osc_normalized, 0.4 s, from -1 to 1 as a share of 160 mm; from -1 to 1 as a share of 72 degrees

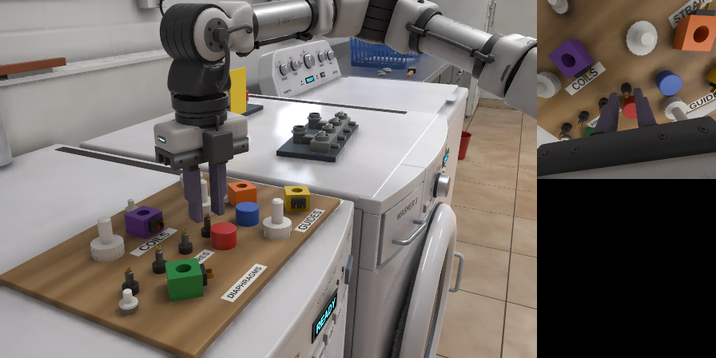R 681 237 50, -1 -1 -100, -38 -92 1, 24. Base. Camera 342 712 317, 43 -83 -36, -89 -46 0

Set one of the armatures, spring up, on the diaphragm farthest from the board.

[0.003, 0.001, -0.066, 0.000, 0.000, 0.000, 1.00, 0.000, 0.000, 0.000]
